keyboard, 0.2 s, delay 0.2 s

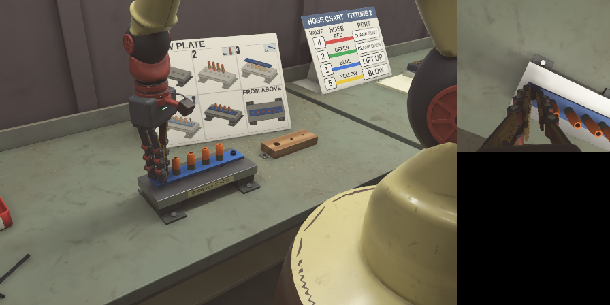R -148 445 719, 0 100 1, 47 -1 88, 9. Base. Camera 1392, 0 49 87, 100 0 0

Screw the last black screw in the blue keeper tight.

> e25 x9
